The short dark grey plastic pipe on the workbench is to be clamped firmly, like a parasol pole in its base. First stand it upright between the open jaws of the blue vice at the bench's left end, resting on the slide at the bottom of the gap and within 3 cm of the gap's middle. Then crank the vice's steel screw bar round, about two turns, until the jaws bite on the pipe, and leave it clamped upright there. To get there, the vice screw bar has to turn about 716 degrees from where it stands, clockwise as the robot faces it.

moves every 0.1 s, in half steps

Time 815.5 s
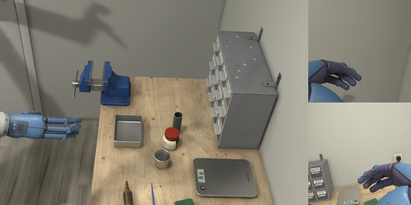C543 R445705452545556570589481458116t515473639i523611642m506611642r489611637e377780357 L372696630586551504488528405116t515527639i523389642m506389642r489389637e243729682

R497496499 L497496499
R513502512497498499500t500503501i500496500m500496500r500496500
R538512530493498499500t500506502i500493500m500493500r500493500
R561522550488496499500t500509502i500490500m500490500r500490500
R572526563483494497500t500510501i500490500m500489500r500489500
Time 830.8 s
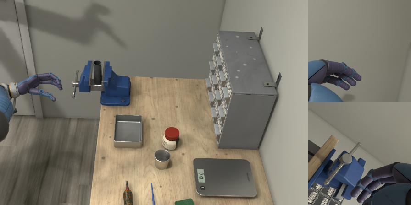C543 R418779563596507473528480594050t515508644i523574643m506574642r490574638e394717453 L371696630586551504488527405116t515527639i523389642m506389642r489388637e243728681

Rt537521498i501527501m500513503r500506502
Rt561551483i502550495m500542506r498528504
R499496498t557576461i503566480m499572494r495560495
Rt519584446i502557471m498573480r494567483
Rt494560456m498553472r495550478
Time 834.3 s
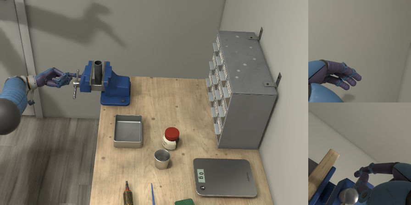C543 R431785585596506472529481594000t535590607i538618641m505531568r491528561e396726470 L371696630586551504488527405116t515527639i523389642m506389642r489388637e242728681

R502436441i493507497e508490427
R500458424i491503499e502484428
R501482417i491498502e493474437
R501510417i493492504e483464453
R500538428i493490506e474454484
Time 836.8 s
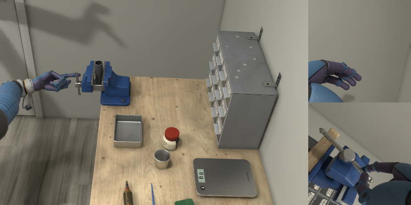C543 R433778566596505472528480594000t535590607i530635634m505531568r491528561e393715452 L371696630586551504488527405116t515527639i523389642m506389642r489388637e242728682

R502570450i497490505e475464530
R500580473i499488506e473468567
R500586500i503487507e484492589
R502584526i507488506e499518592
R502572548i510490505e511540589
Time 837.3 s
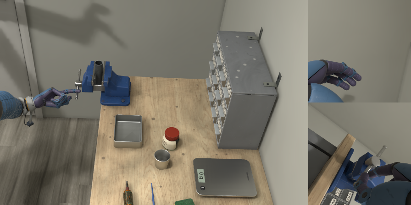C543 R433796561596505473528477593000t535590607i517620641m505531568r491528561e388711465 L371696630586551504488527405116t515527639i523389642m506389642r489388637e243728682

R502550566i511491504e518552576
R499528579i511496502e522558561 L498496496
R497502580i509500500e519552546
R497480569i509506497e517544529 L496494496
R498464555i508509496e513530516
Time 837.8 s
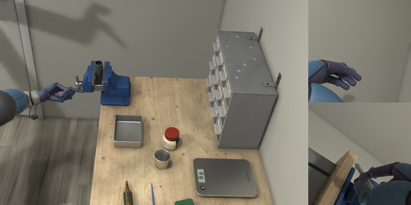C543 R433801579596506472529479593000t535589607i529604647m505531568r491528561e393723477 L372696630586551504488527405116t515527639i523389642m506389642r489388637e243728681

R497460539i506512496e512524505
R497460526i504510497e509518500
R497464517i502509497e509514496
R498474510i500508497e506512499
R497482504i498510497e504508503 L496496497
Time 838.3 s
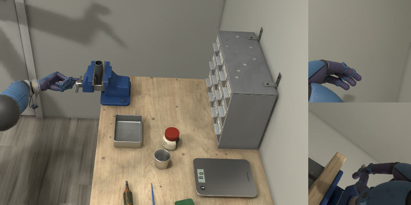C543 R433793586596506471529481594000t535590607i539610644m505531568r491528561e395726476 L372696630586551504488527405116t515527639i523389642m506389642r489388637e243728681

Ri495512496
R498492501i493513496
Ri492513496
R496496502i491514495
R496506497i490515495e500506513
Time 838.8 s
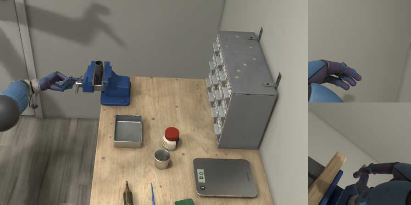C543 R433793586596506471529482594000t535590607i538614643m505531568r491528561e395725475 L371696630586551504488527405116t515527639i523389642m506389642r489388637e243728681

R493518495i490515495e498504519
R484522490i491512495e498506519
R473522487i490508496e501510515
R457518486i493505497e504516513
R441510489i500495502e507522514 L498494496
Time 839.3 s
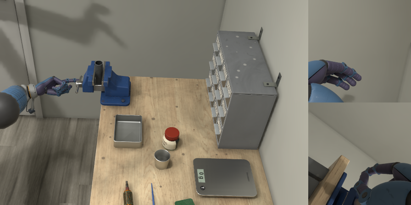C543 R428798583596506472529480594000t535590607i524629637m505531568r491528561e394725478 L371696630586551504488527405116t515527639i523389642m506389642r489388637e243728681

R423504494i505491504e509528518
R413500497i506490504e509532522
R416496497e507528523
R428496498i501498501e505528524
R456496497e504522518
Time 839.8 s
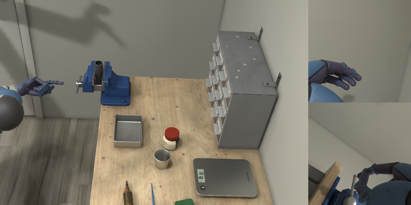C543 R408799582596506472529480594000t535590607i530619641m505531568r491528561e396731481 L371696630586551504488527405116t515527639i523389642m506389642r489388637e243728681

L498496496
hold
hold
hold
Rt500498503i500499501m500500501
Rt499480520i498497501m500499515r500498506
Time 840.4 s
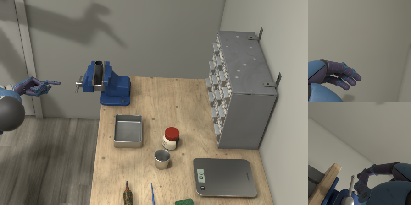C543 R407799582596506472529480594000t535589609i529618642m505530568r491528561e396732482 L372696630586551504488527405116t515527639i523389642m506389642r489388637e243728681

Rt493439538i496495501m500513549r499500532
Rt486410533i495494500m500547568r498534568
Rt483412513i496495499m501572555r498570568
Rt486440495r499580541
Rt493469492m500529504
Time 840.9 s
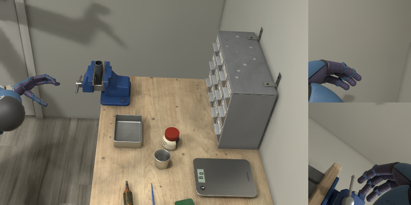C543 R407799582596506472529480594108t517481642i523610642m506598642r489598639e396732482 L371696630586551504488527405116t515527639i523389642m506389642r489388637e243728681

Rm500517500r500523498
hold
hold
hold
hold
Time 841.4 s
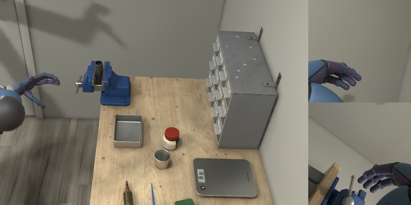C543 R407799582596506472529480594116t515473639i523610642m506611642r489611637e396732482 L371696630586551504488527405116t515527639i523389642m506389642r489388637e243728681

hold
hold
hold
hold
hold
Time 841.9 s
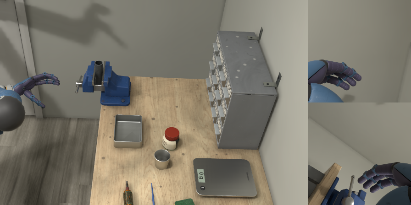C543 R407799582596506472529480594116t515473639i523610642m506611642r489611637e396732482 L371696630586551504488527405116t515527639i523389642m506389642r489388637e243728681

done
